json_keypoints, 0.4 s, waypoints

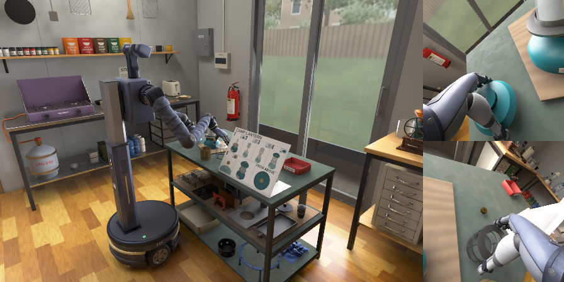R 520 -315 826, 0 0 -100, 54 -84 0, 96, tips 15 -12 123, 21 104 125, 4 106 125, -13 107 122, -28 105 102. L 545 61 765, 0 0 -100, -100 -1 0, 96, tips 15 21 118, 21 -109 123, 4 -110 124, -12 -106 121, -28 -103 103. Base. Camera -606 -1650 1503, 57 74 -35, 79 -61 -1
{"right": {"points": [520.3, -315.6, 946.5, 488.5, -266.5, 826.7, 551.2, -364.0, 826.2], "thumb": [15.3, -12.4, 122.9], "index": [21.0, 103.8, 124.9], "middle": [3.7, 106.1, 125.4], "ring": [-12.7, 106.7, 121.8], "little": [-27.8, 104.6, 102.0]}, "left": {"points": [545.1, 60.6, 885.1, 486.8, 60.0, 765.2, 602.8, 61.7, 764.9], "thumb": [15.2, 20.9, 118.2], "index": [21.1, -108.8, 122.9], "middle": [3.7, -109.9, 123.8], "ring": [-12.2, -106.5, 121.2], "little": [-28.4, -102.7, 102.6]}, "base": [0.0, 0.0, 0.000]}

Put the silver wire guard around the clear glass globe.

{"right": {"points": [519.7, -315.9, 947.0, 490.5, -270.6, 827.1, 548.4, -360.7, 826.8], "thumb": [15.3, -2.4, 124.9], "index": [21.0, 99.8, 125.9], "middle": [3.7, 101.1, 125.4], "ring": [-12.7, 101.7, 121.8], "little": [-27.8, 101.6, 104.0]}, "left": {"points": [545.4, 60.8, 885.9, 487.1, 60.2, 766.1, 603.1, 61.9, 765.8], "thumb": [13.2, 14.2, 120.1], "index": [19.9, -106.9, 122.9], "middle": [5.7, -104.9, 124.8], "ring": [-11.8, -102.7, 122.4]}}
